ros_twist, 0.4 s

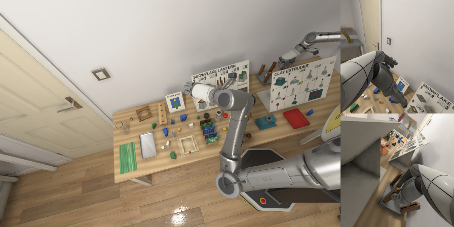R 433 -498 913, -6 6 -100, 56 83 1, 4, tips 16 35 134, 17 63 135, 7 49 68, -11 47 60. L 607 223 1259, 45 -52 -72, -82 -55 -11, 104, tips 9 10 133, 25 -112 135, 7 -113 135, -11 -113 131. Base. Camera 294 599 1853, 45 -25 -86, -68 -72 -15

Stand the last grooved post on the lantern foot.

right_twist: {linear: {x: -0.001, y: -0.005, z: -0.002}, angular: {x: 0.00, y: 0.00, z: 0.00}}
right_gripper: {position: 0.000}
right_thumb: {thumb_x: 0.000, thumb_y: 0.000, thumb_z: 0.000}
right_index: {index_x: 0.000, index_y: 0.000, index_z: 0.000}
right_middle: {middle_x: 0.000, middle_y: 0.000, middle_z: 0.000}
right_ring: {ring_x: 0.000, ring_y: 0.000, ring_z: 0.000}
left_twist: {linear: {x: 0.000, y: 0.000, z: 0.000}, angular: {x: 0.00, y: 0.00, z: 0.00}}
left_gripper: {position: 0.104}
left_thumb: {thumb_x: 0.000, thumb_y: 0.000, thumb_z: 0.000}
left_index: {index_x: 0.000, index_y: 0.000, index_z: 0.000}
left_middle: {middle_x: 0.000, middle_y: 0.000, middle_z: 0.000}
left_ring: {ring_x: 0.000, ring_y: 0.000, ring_z: 0.000}
cmd_vel: {linear: {x: 0.000, y: 0.000}, angular: {z: 0.000}}
